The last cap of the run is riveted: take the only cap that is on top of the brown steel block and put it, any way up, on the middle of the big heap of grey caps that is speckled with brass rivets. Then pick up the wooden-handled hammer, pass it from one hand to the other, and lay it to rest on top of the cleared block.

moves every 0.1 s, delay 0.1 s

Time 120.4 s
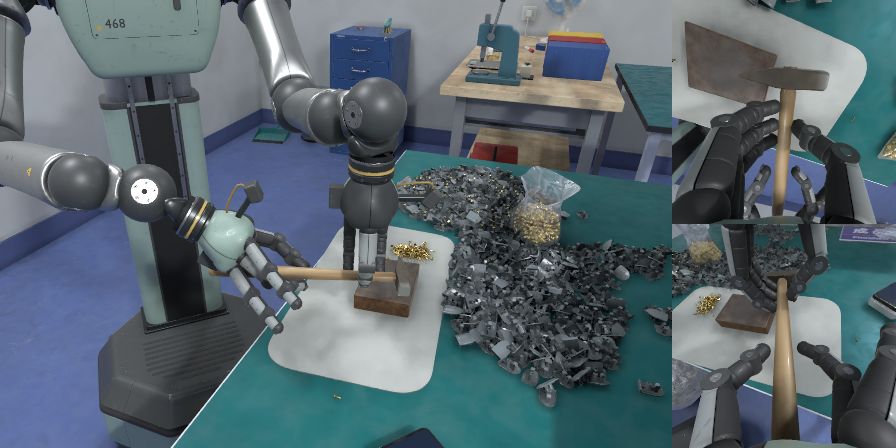C529 R487605402585553499499500400030t500475645i523602630m500523646r477602630e364576443 L515603403500600500497500400012t500517644i523487646m500487646r477487646e483566484

hold
hold
hold
hold
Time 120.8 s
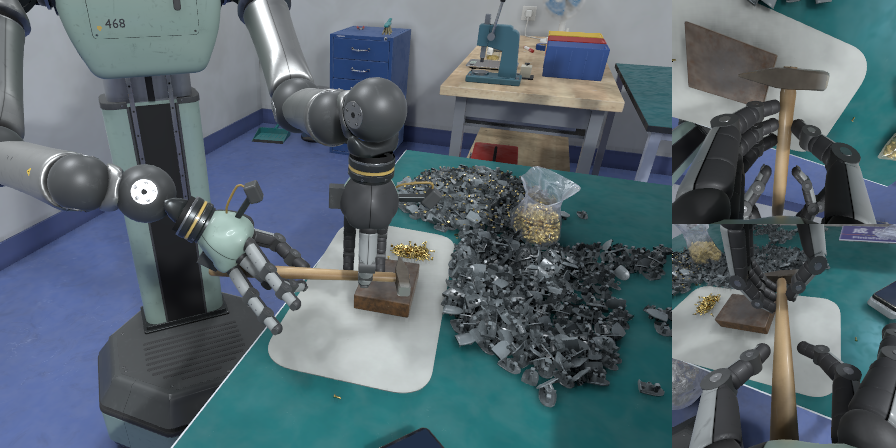C529 R487605402585553499499500400030t500475645i523602629m500523646r477602629e364576443 L515603403500600500497500400012t500517644i523487646m500487646r477487646e483566484

hold
hold
hold
hold
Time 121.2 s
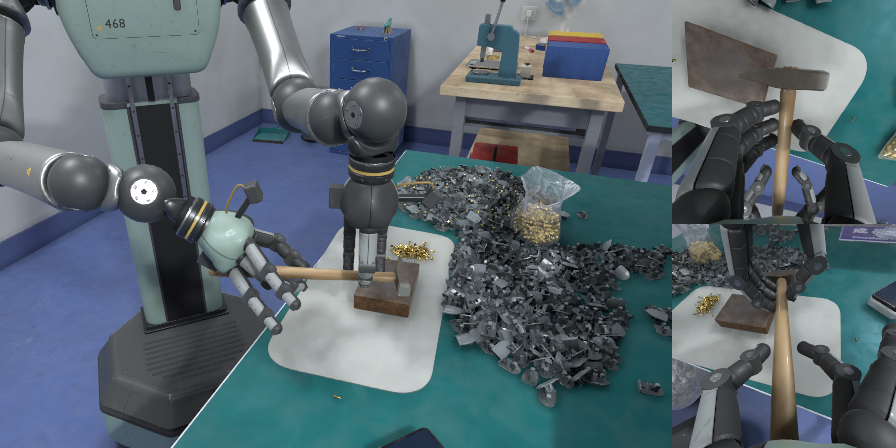C529 R487605402585553499499500400030t500475645i523602629m500523646r477602629e364576443 L515603403500600500497500400012t500517644i523487646m500487646r477487646e483566484

hold
hold
hold
hold
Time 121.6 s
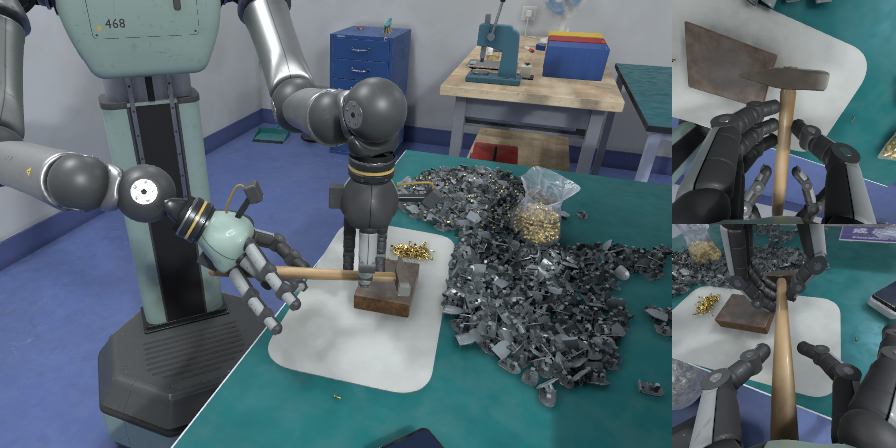C529 R487605402585553499499500400030t500475645i523602629m500523646r477602629e364576443 L515603403500600500497500400012t500517644i523487646m500487646r477487646e483566484

hold
hold
hold
hold
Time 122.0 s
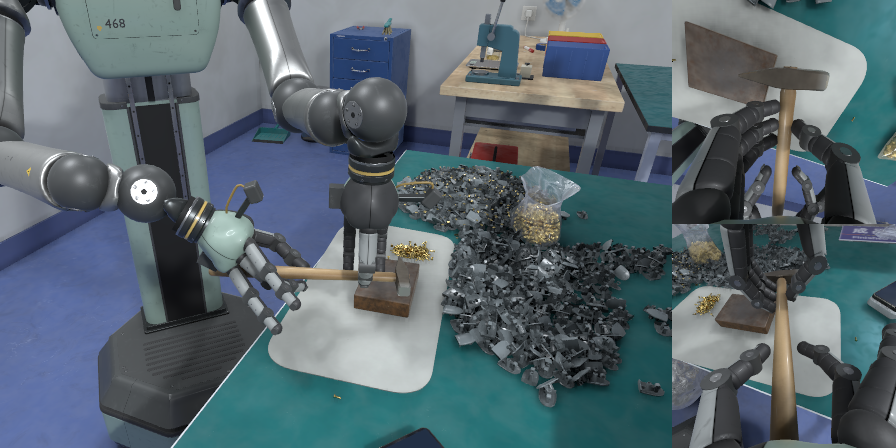C529 R487605402585553499499500400030t500475645i523602629m500523646r477602629e364576443 L515603403500600500497500400012t500517644i523487646m500487646r477487646e483566484

hold
hold
hold
hold
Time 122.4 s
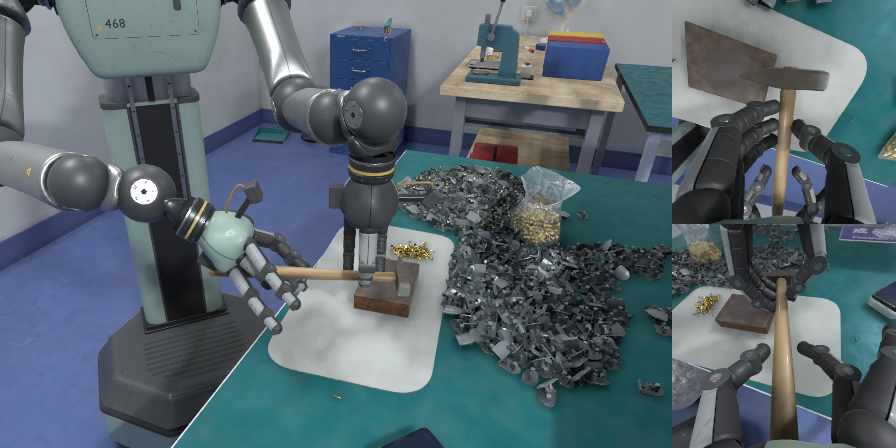C529 R487605402585553499499500400030t500475645i523602629m500523646r477602629e364576443 L515603403500600500497500400012t500517644i523487646m500487646r477487646e483566484

hold
hold
hold
hold
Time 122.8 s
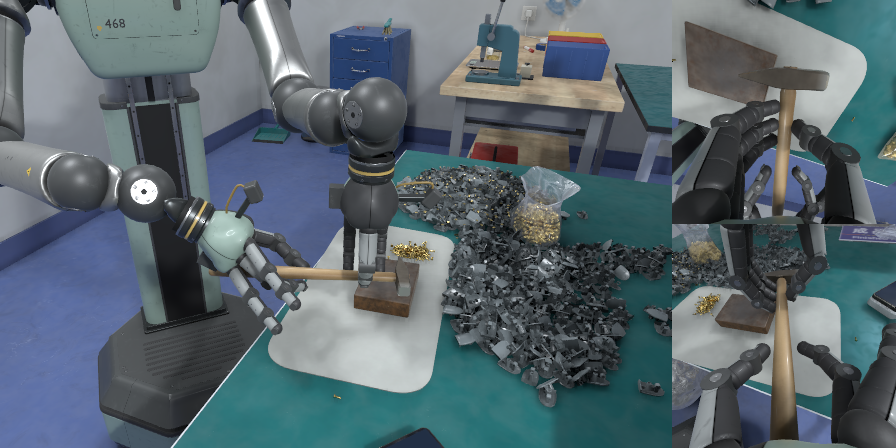C529 R487605402585553499499500400030t500475645i523602629m500523646r477602629e364576443 L515603403500600500497500400012t500517644i523487646m500487646r477487646e483566484

hold
hold
hold
hold
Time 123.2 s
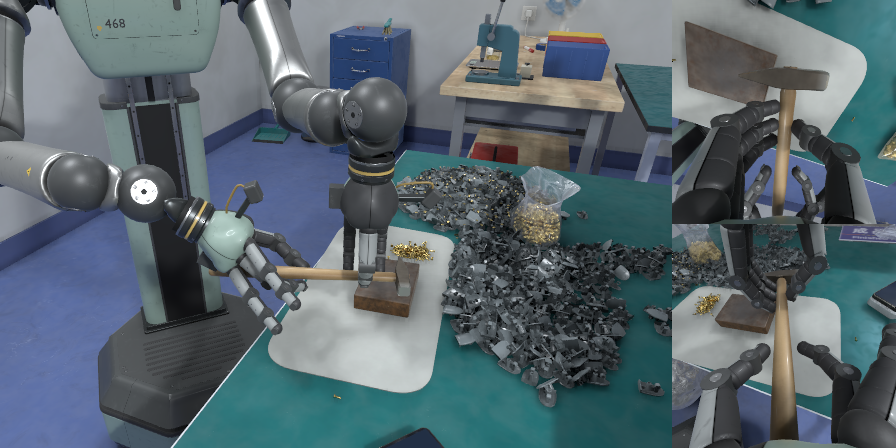C529 R487605402585553499499500400030t500475645i523602629m500523646r477602629e364576443 L515603403500600500497500400012t500517644i523487646m500487646r477487646e483566484

hold
hold
hold
hold
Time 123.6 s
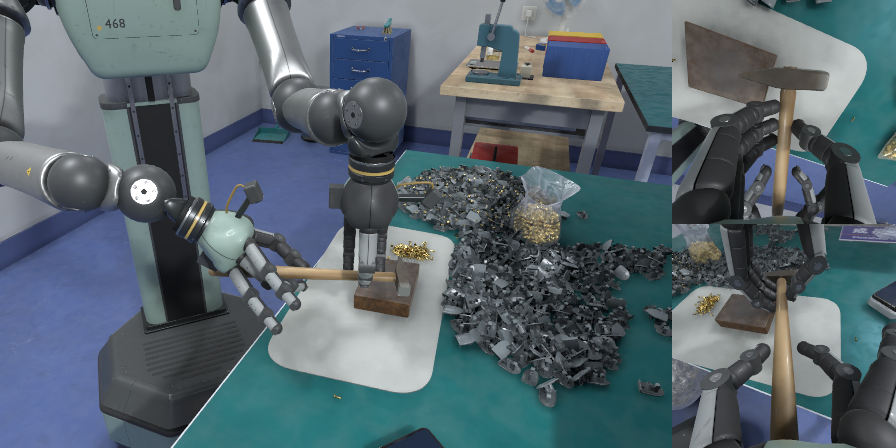C529 R487605402585553499499500400030t500475645i523602629m500523646r477602629e364576443 L515603403500600500497500400012t500517644i523487646m500487646r477487646e483566484

hold
hold
hold
hold
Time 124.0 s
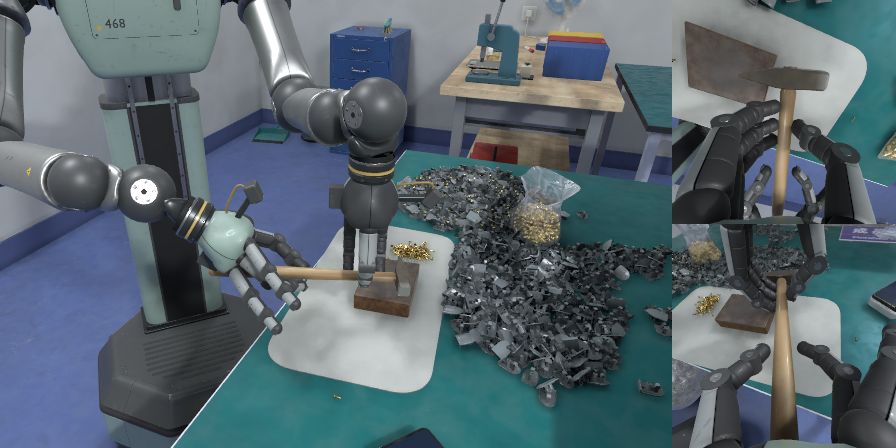C529 R487605402585553499499500400030t500475645i523602629m500523646r477602629e364576443 L515603403500600500497500400012t500517644i523487646m500487646r477487646e483566484

hold
hold
hold
hold
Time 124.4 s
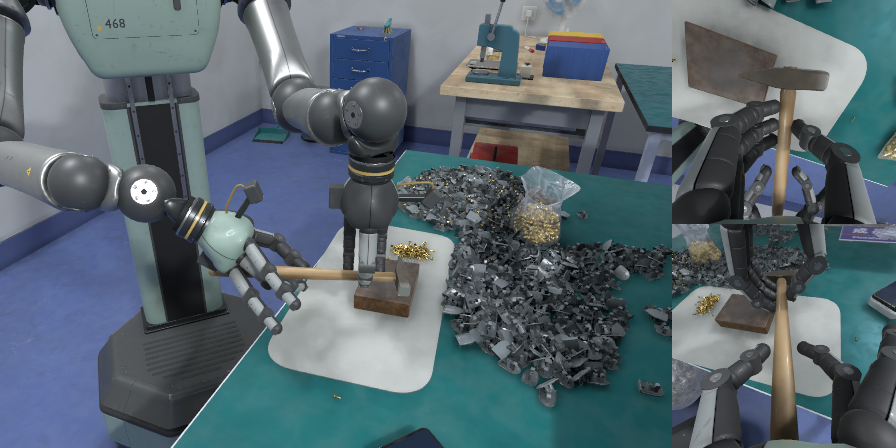C529 R487605402585553499499500400030t500475645i523602629m500523646r477602629e364576443 L515603403500600500497500400012t500517644i523487646m500487646r477487646e483566484

hold
hold
hold
hold
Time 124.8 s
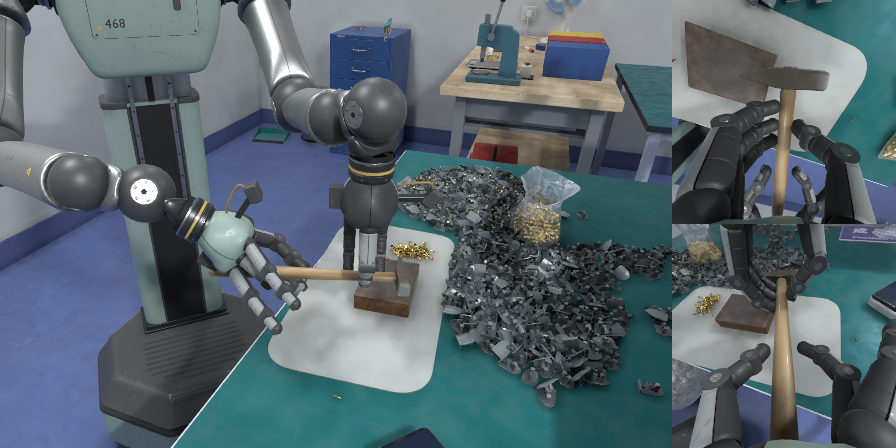C529 R487605402585553499499500400030t500475645i523602629m500523646r477602629e364576443 L515603403500600500497500400012t500517644i523487646m500487646r477487646e483566484

Lm500511496r500511496
hold
hold
hold
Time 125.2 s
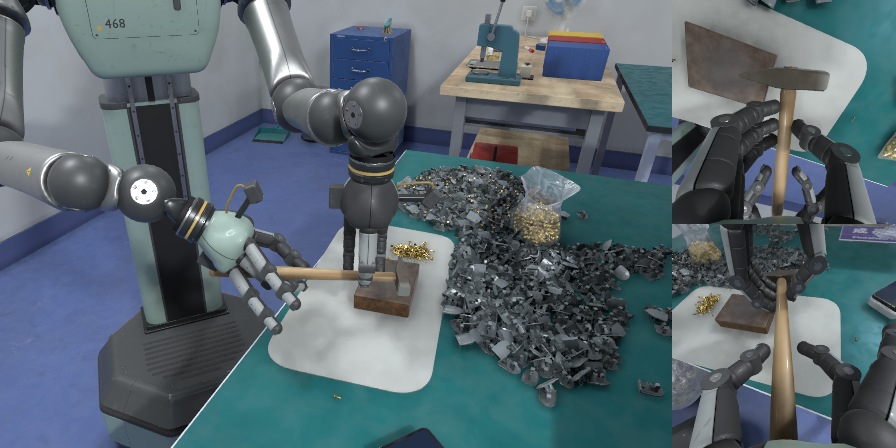C529 R487605402585553499499500400030t500475645i523602629m500523646r477602629e364576443 L515603403500600500497500400012t500517644i523487646m500487646r477487646e483566484

hold
hold
hold
hold
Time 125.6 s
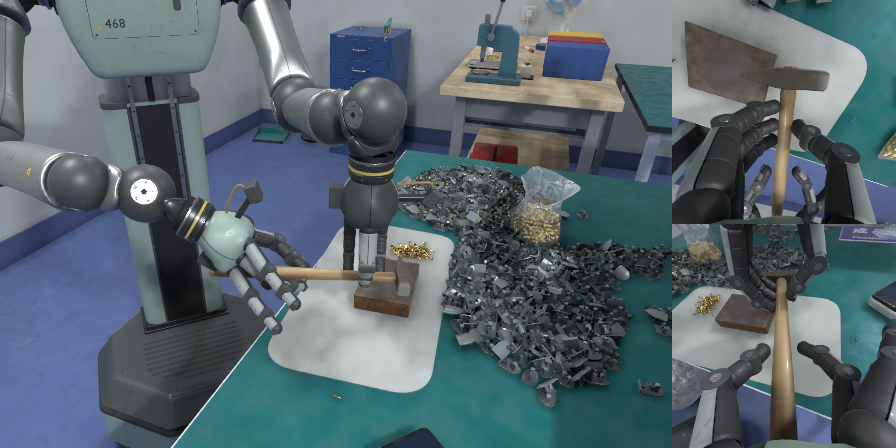C529 R487605402585553499499500400030t500475645i523602629m500523646r477602629e364576443 L515603403500600500497500400012t500517644i523487646m500487646r477487646e483566484

hold
hold
hold
hold
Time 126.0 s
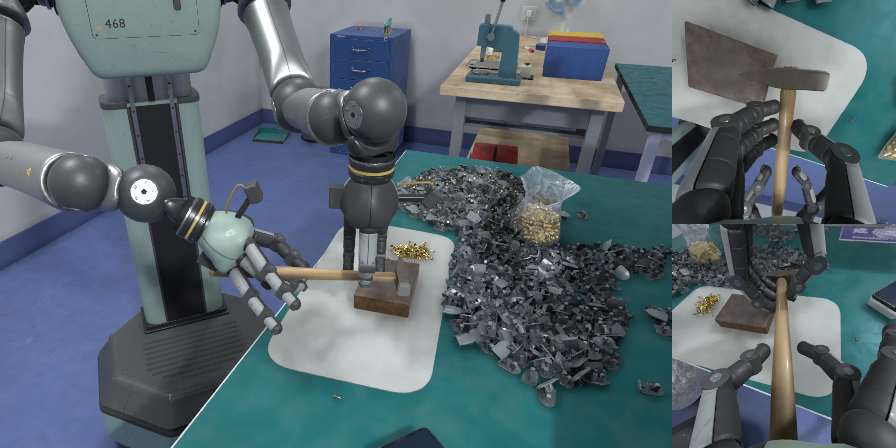C529 R487605402585553499499500400030t500475645i523602629m500523646r477602629e364576443 L515603403500600500497500400012t500517644i523487646m500487646r477487646e483566484

hold
hold
hold
hold
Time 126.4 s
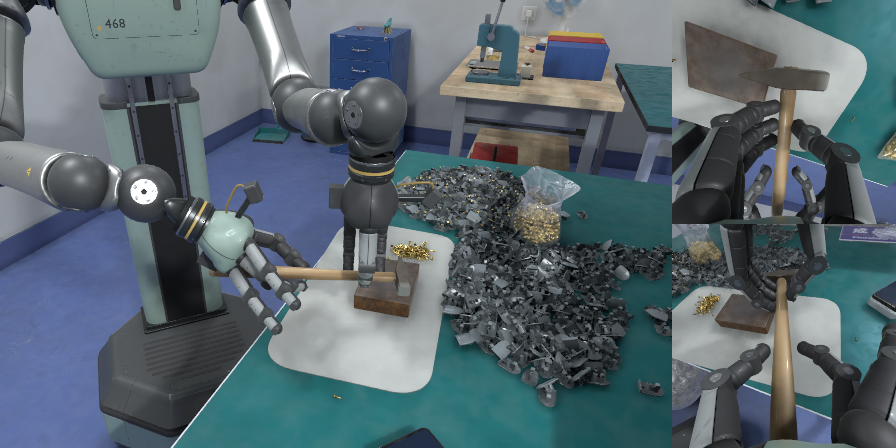C529 R487605402585553499499500400030t500475645i523602629m500523646r477602629e364576443 L515603403500600500497500400012t500517644i523487646m500487646r477487646e483566484

hold
hold
hold
Rt500501500m500499500
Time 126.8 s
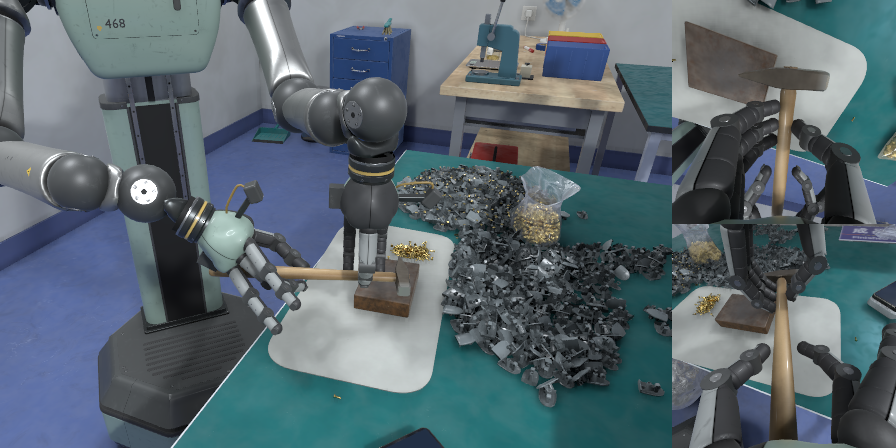C529 R487605402585553499499500400030t500475645i523602629m500523646r477602629e364576443 L515603403500600500497500400012t500517644i523487646m500487646r477487646e483566484

R499498501t500505500m500496500
hold
Rt500505500m500496500
Rt500505500m500496500
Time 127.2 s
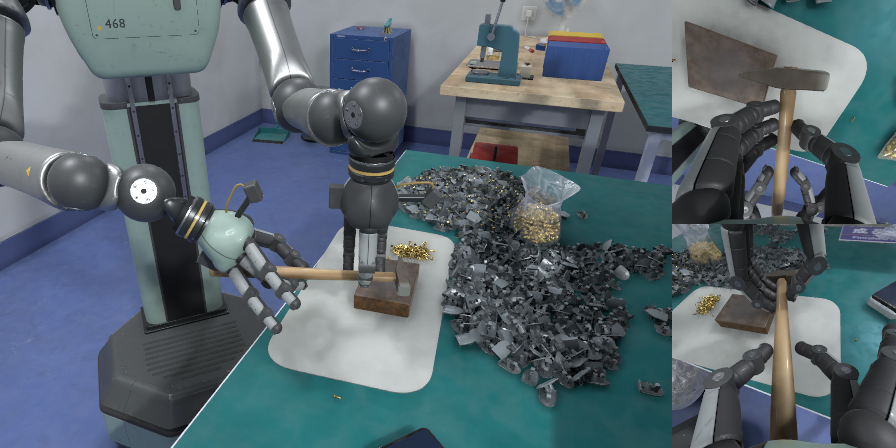C529 R487605402585553499499500400024t500479645i523602629m500520646r477602629e364576443 L515603403500600500497500400012t500517644i523487646m500487646r477487646e483566484

Rt500505500m500496500
Rt500502500m500496500
Rt500499500m500496500
Rt500503499m500496499
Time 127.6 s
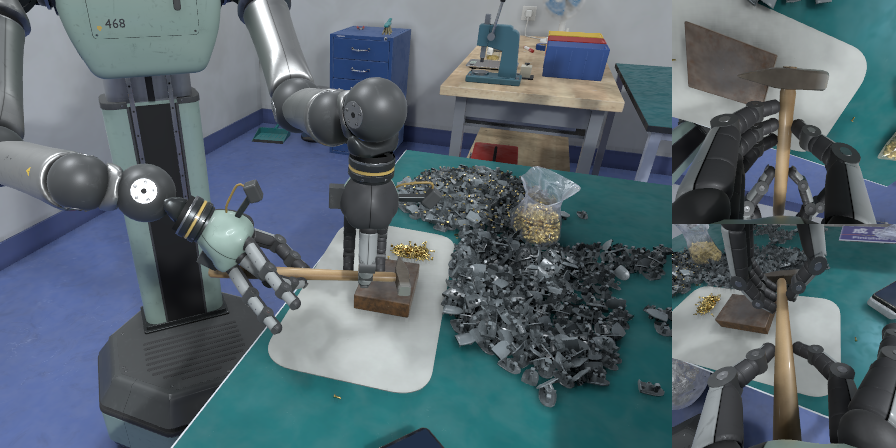C529 R487605402585553499499500400017t500481645i523602629m500517647r477602629e364576443 L515603403500600500497500400012t500517644i523487646m500487646r477487646e483566484

Rt500508497i500497503m500490496r500497503
Rt500514495i500494505m500485493r500494505
Rt500514495i500494505m500484493r500494505
Ri500494505m500483493r500494505
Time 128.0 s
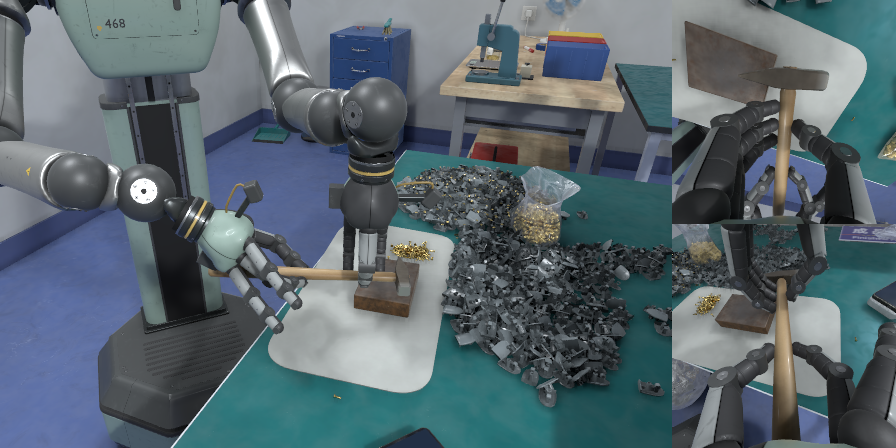C529 R487605402585553499499500400014t500483645i523599632m500515646r477599632e364576443 L515603403500600500497500400012t500517644i523487646m500487646r477487646e483566484

Rt500513495i500494505r500494505
Ri500493505m500482492r500493505 L500498501500501499500
Ri500493505r500493505
Rt500514495i500493504m500481492r500493504
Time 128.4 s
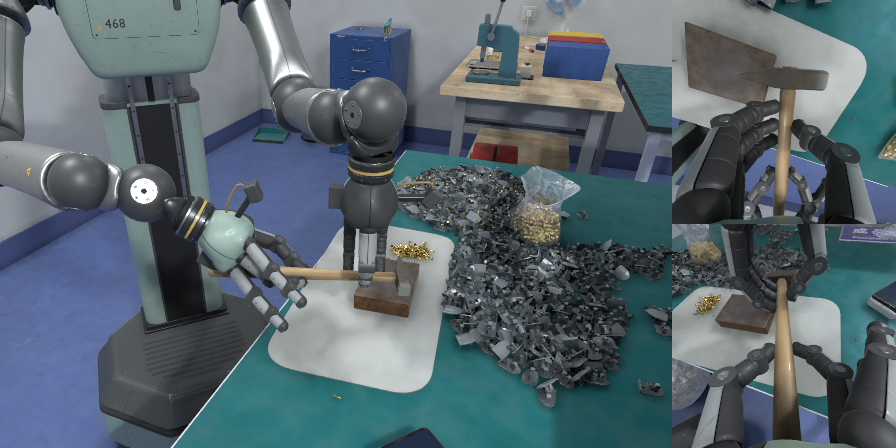C529 R487605402585553499499500400014t500483645i523592638m500515646r477592638e364576443 L515603403500600500497500400012t500517644i523487646m500487646r477487646e483566484

Ri500493504r500493504 L499498501500500500500
Ri500494504r500494504
Ri500494503r500494503
hold
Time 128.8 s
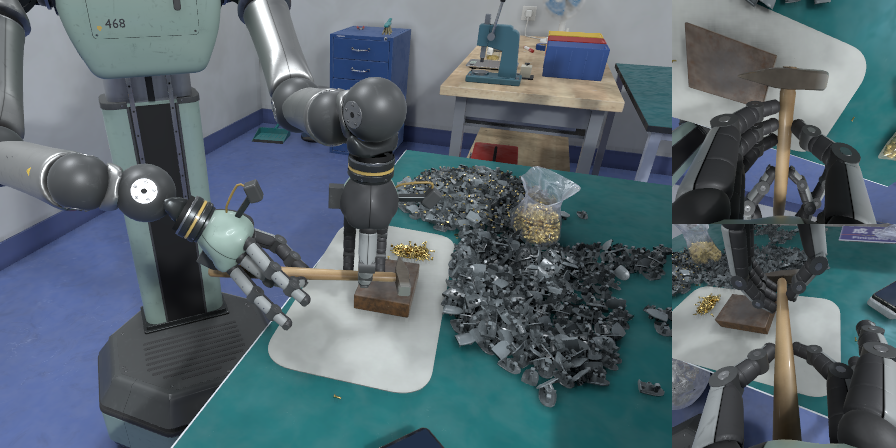C529 R487605402585553499499500400014t500484645i523585642m500515646r477585642e364576443 L515603403500600500497500400012t500517644i523487646m500487646r477487646e483566484

Ri500498501r500498501
Ri500498501r500498501
hold
hold
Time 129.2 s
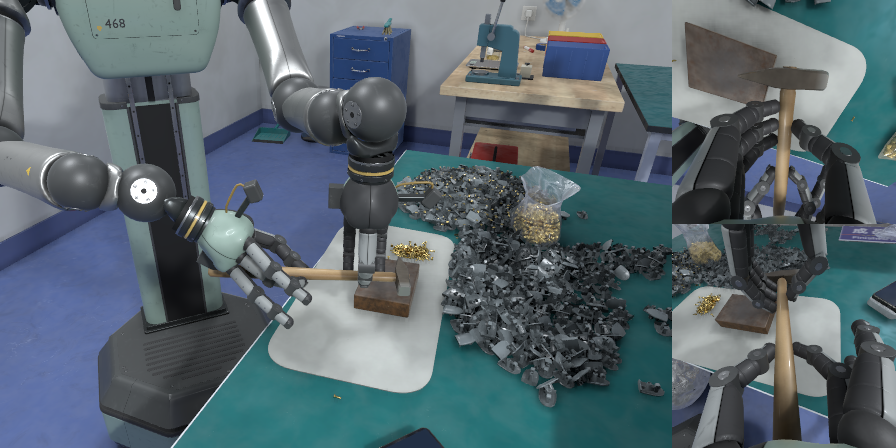C529 R487605402585553499499500400014t500484645i523581644m500515646r477581644e364576443 L515603403500600500497500400012t500517644i523487646m500487646r477487646e483566484

hold
hold
hold
hold
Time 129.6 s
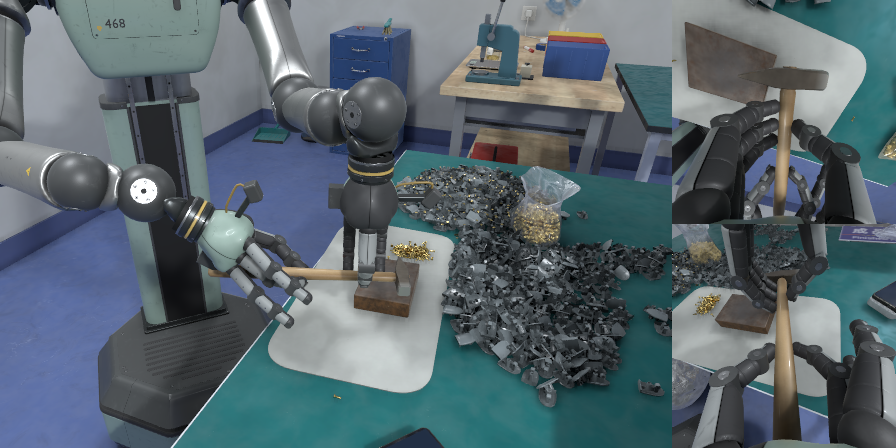C529 R487605402585553499499500400014t500484645i523580645m500515646r477580645e364576443 L515603403500600500497500400012t500517644i523487646m500487646r477487646e483566484

hold
hold
hold
hold
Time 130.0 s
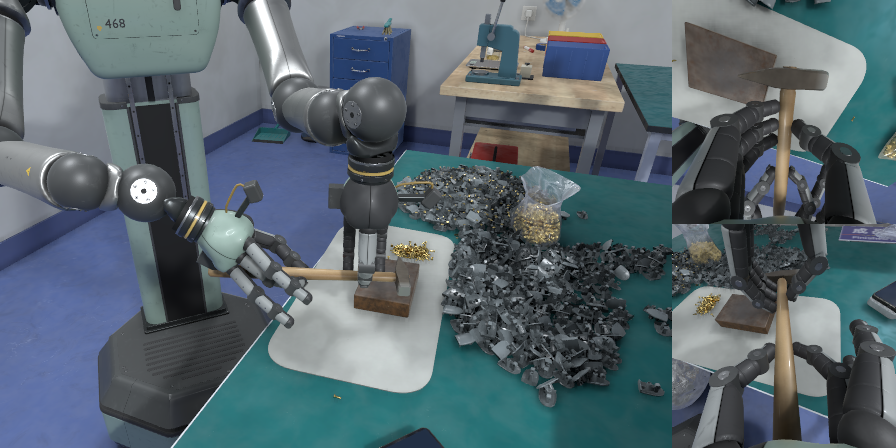C529 R487605402585553499499500400014t500484645i523580645m500515646r477580645e364576443 L515603403500600500497500400012t500517644i523487646m500487646r477487646e483566484

hold
hold
hold
hold
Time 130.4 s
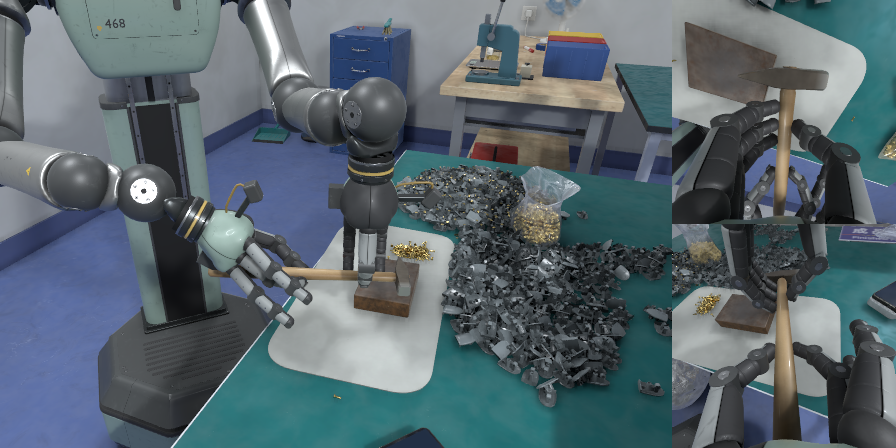C529 R487605402585553499499500400014t500484645i523580645m500515646r477580645e364576443 L515603403500600500497500400012t500517644i523487646m500487646r477487646e483566484

hold
hold
hold
hold
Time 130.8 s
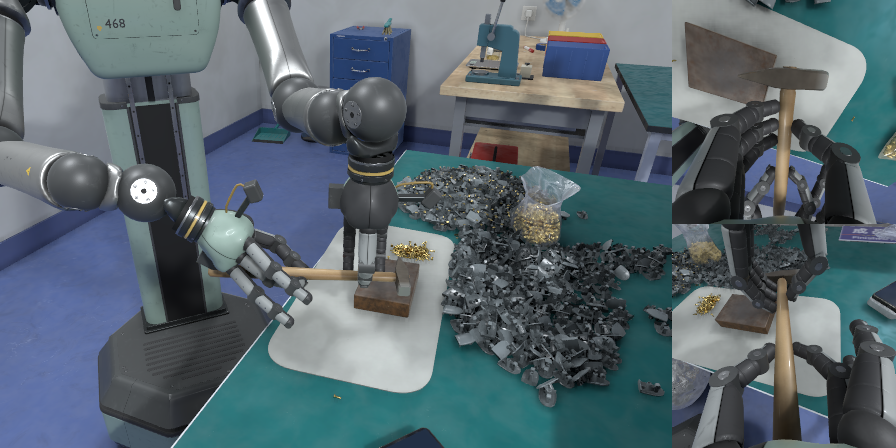C529 R487605402585553499499500400014t500484645i523580645m500515646r477580645e364576443 L515603403500600500497500400012t500517644i523487646m500487646r477487646e483566484

hold
hold
hold
hold
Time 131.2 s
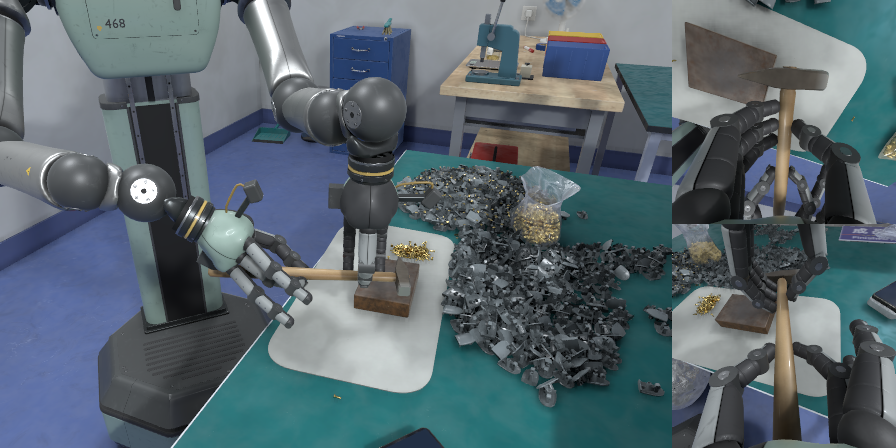C529 R487605402585553499499500400014t500484645i523580645m500515646r477580645e364576443 L515603403500600500497500400012t500517644i523487646m500487646r477487646e483566484

hold
hold
hold
hold
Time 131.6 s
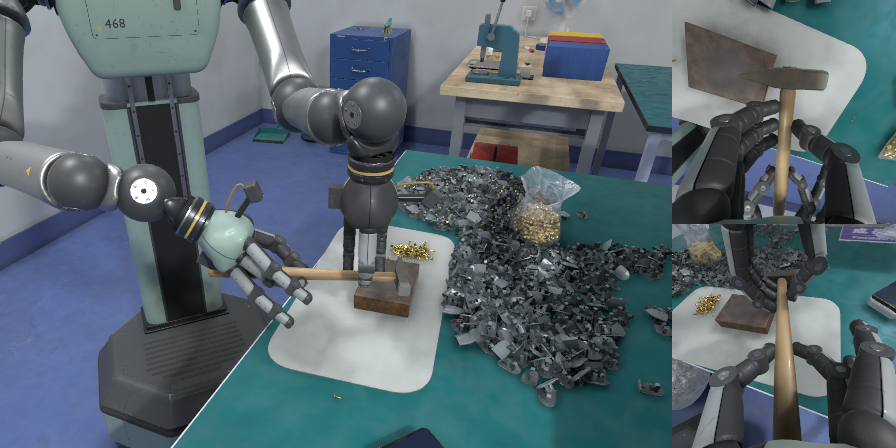C529 R487605402585553499499500400014t500484645i523580645m500515646r477580645e364576443 L515603403500600500497500400012t500517644i523487646m500487646r477487646e483566484

hold
hold
hold
hold
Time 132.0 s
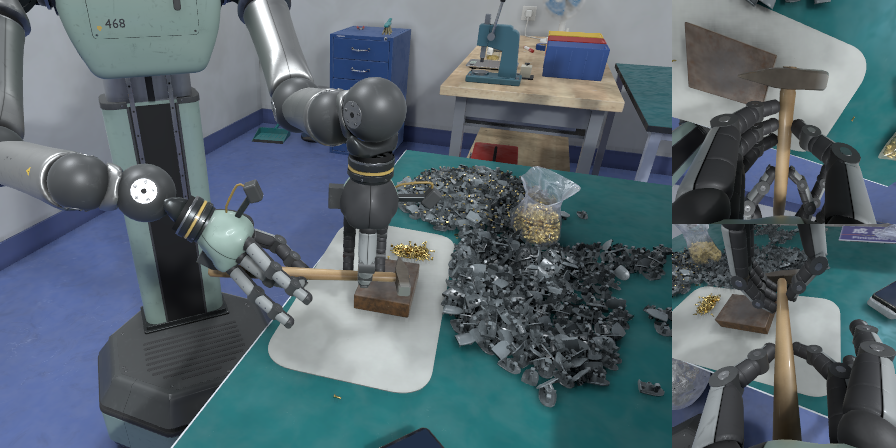C529 R487605402585553499499500400014t500484645i523580645m500515646r477580645e364576443 L515603403500600500497500400012t500517644i523487646m500487646r477487646e483566484

hold
hold
hold
hold
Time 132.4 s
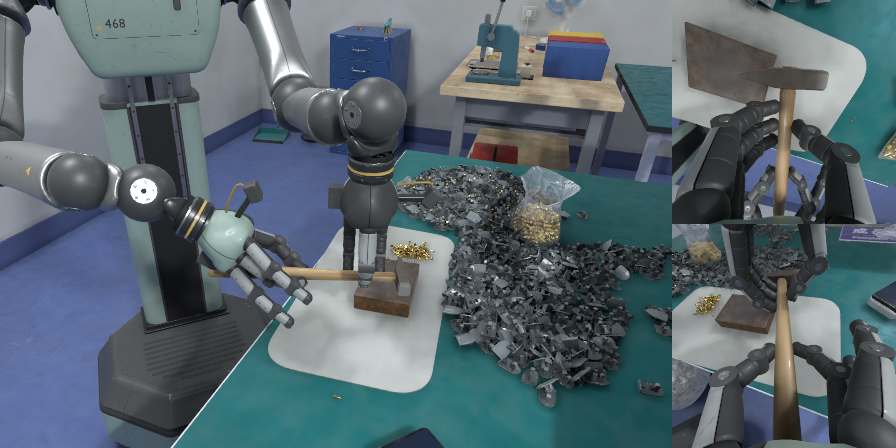C529 R487605402585553499499500400014t500484645i523580645m500515646r477580645e364576443 L515603403500600500497500400012t500517644i523487646m500487646r477487646e483566484

hold
hold
Li500513495m500512495r500510496
hold
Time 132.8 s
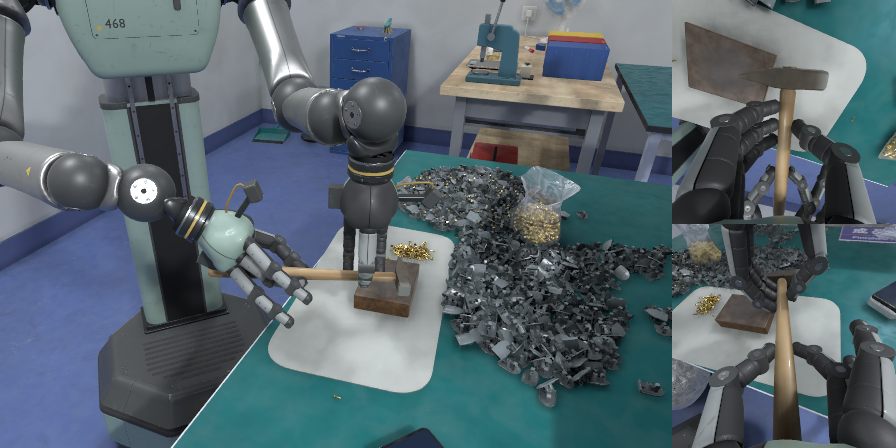C529 R487605402585553499499500400014t500484645i523580645m500515646r477580645e364576443 L515603403500600500497500400012t500517644i523487646m500487646r477487646e483566484

hold
hold
hold
hold
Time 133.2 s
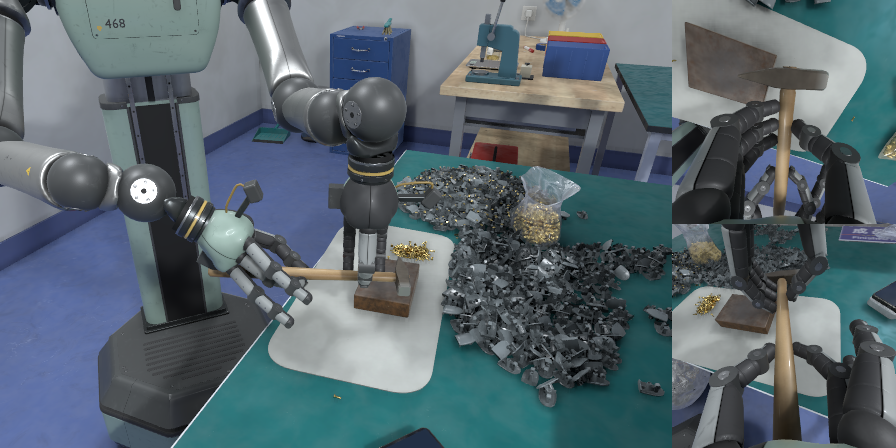C529 R487605402585553499499500400014t500484645i523580645m500515646r477580645e364576443 L515603403500600500497500400012t500517644i523487647m500487646r477487646e483566484

hold
hold
hold
hold
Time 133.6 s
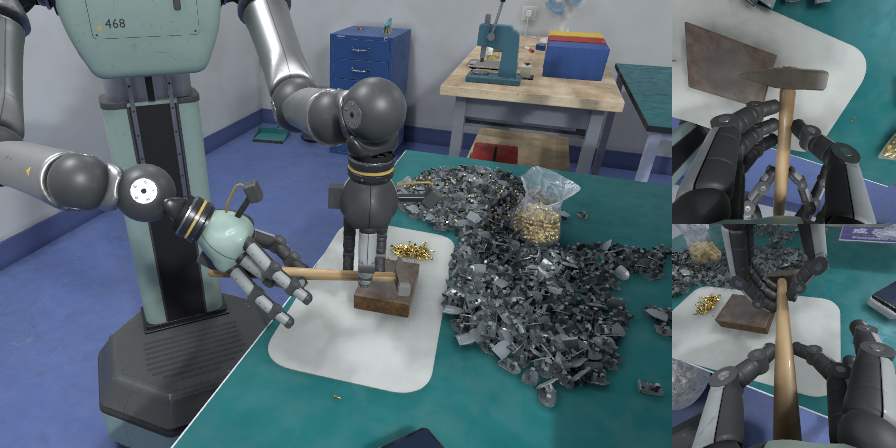C529 R487605402585553499499500400014t500484645i523580645m500515646r477580645e364576443 L515603403500600500497500400012t500517644i523487647m500487646r477487646e483566484

hold
hold
hold
hold
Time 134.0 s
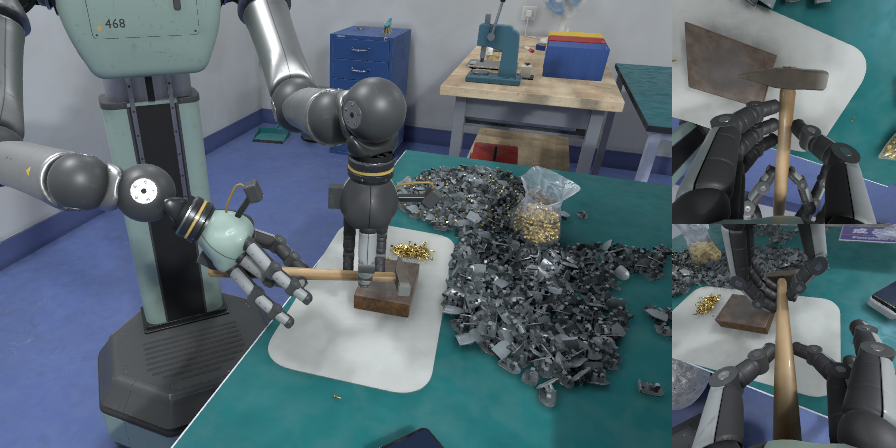C529 R487605402585553499499500400014t500484645i523580645m500515646r477580645e364576443 L515603403500600500497500400012t500517644i523487647m500487646r477487646e483566484

hold
hold
hold
hold
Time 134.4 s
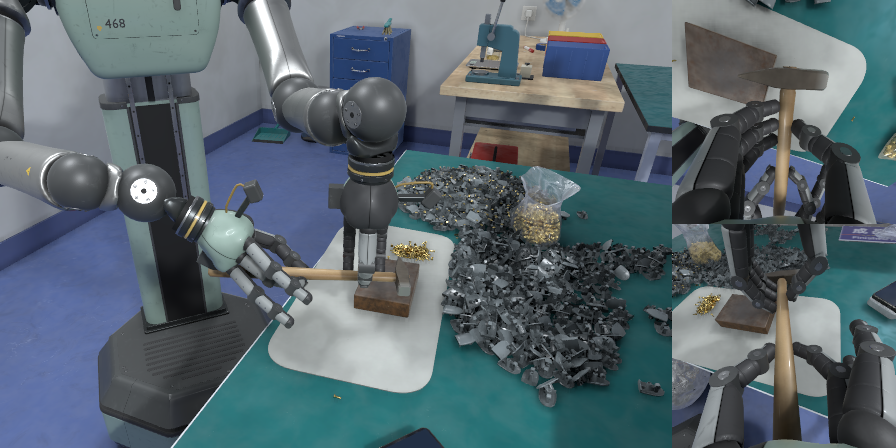C529 R487605402585553499499500400014t500484645i523580645m500515646r477580645e364576443 L515603403500600500497500400012t500517644i523487647m500487646r477487646e483566484

Rt500519491i500499500m500472486r500499500
Rt500521490m500470484
Rt500522490i500499500m500469484r500499500
Rt500521490
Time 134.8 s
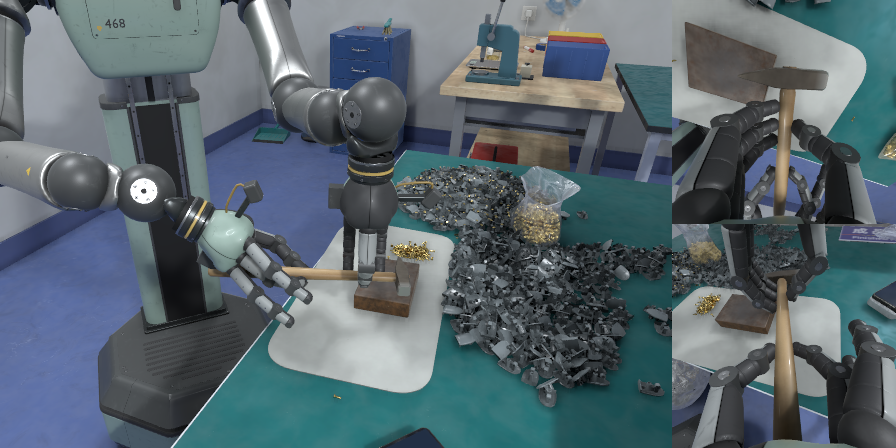C529 R487605402585553499499500400013t500484644i523578645m500515646r477578645e364576443 L515603403500600500497500400012t500517644i523487647m500487646r477487646e483566484

Rm500469483
hold
Rt500515494i500499501m500477490r500499501
Rt500509497i500498501m500486495r500498501
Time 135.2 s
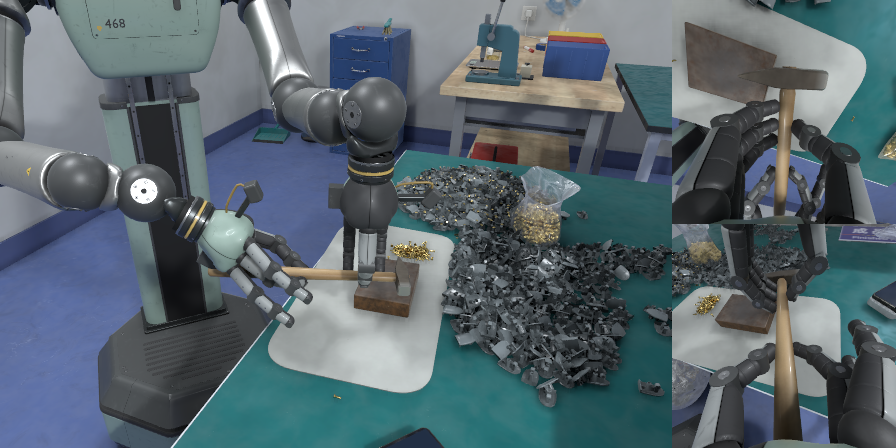C529 R487605402585553499499500400013t500484644i523578645m500515646r477578645e364576443 L515603403500600500497500400012t500517644i523487647m500487646r477487646e483566484

Ri500499501r500499501
Rm500485494
Rt500510496
hold
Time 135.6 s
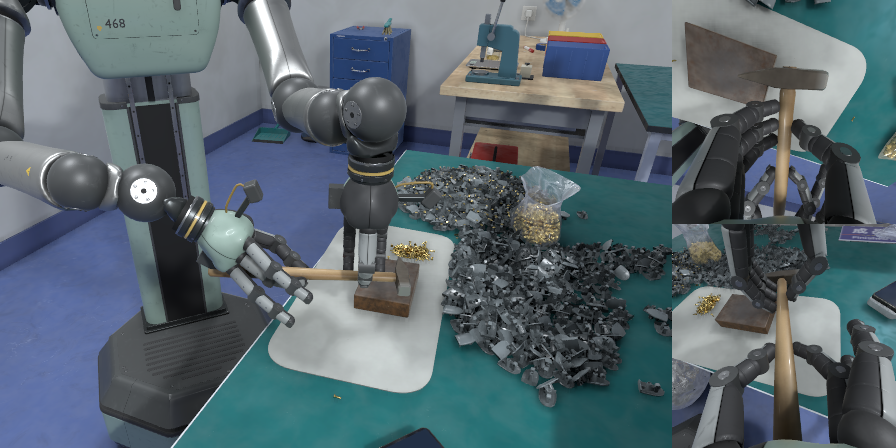C529 R487605402585553499499500400014t500484645i523577646m500515646r477577646e364576443 L515603403500600500497500400012t500517644i523487647m500487646r477487646e483566484

hold
Ri500501499r500501499
hold
hold
